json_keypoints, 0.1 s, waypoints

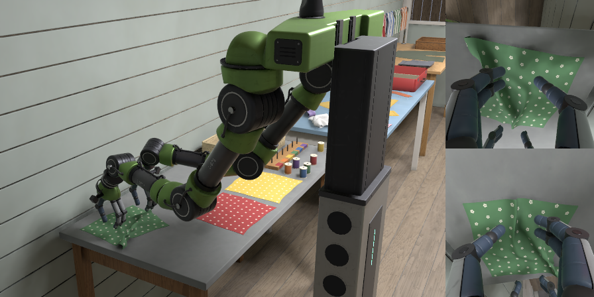R 683 -63 56, 0 0 -100, -99 14 0, 45, tips 0 -32 146, 12 31 147, -12 31 147. L 693 97 58, 0 0 -100, 100 -3 0, 45, tips 0 31 146, 12 -31 147, -12 -30 147. Base. Camera -451 1225 897, 49 -80 -35, -85 -52 -1
{"right": {"points": [683.1, -63.3, 176.1, 715.2, -67.8, 56.1, 650.4, -58.7, 56.2], "thumb": [0.0, -31.8, 145.6], "index": [11.5, 30.8, 146.7], "middle": [-11.5, 30.6, 146.8]}, "left": {"points": [693.7, 97.0, 177.9, 725.6, 95.8, 57.8, 660.8, 97.9, 58.0], "thumb": [0.0, 31.4, 145.8], "index": [11.5, -30.6, 147.0], "middle": [-11.5, -30.4, 146.8]}, "base": [0.0, 0.0, 0.000]}

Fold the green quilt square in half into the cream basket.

{"right": {"points": [685.4, -63.5, 168.1, 717.9, -68.1, 48.0, 652.6, -59.1, 48.1], "thumb": [0.0, -32.1, 145.6], "index": [11.5, 31.4, 147.0], "middle": [-11.5, 30.5, 147.1]}, "left": {"points": [696.8, 96.6, 170.1, 729.7, 95.9, 50.2, 664.2, 96.7, 50.1], "thumb": [0.0, 31.9, 145.9], "index": [11.5, -30.8, 147.1], "middle": [-11.5, -30.7, 146.9]}, "base": [-0.2, 0.4, 0.000]}
